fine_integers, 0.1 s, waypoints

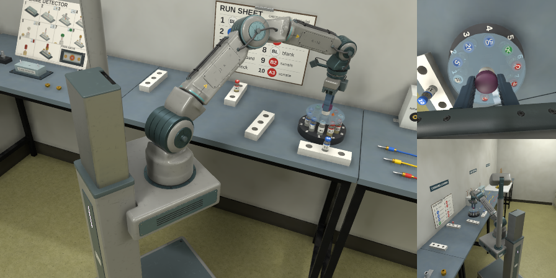R 692 -70 968, 0 0 -100, 91 41 0, 35. Base. Camera -389 -806 1651, 48 66 -57, 82 -56 5
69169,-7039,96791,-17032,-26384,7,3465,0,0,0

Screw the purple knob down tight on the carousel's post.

69205,-6930,96776,-26641,-16640,-4,28,1,3,-3
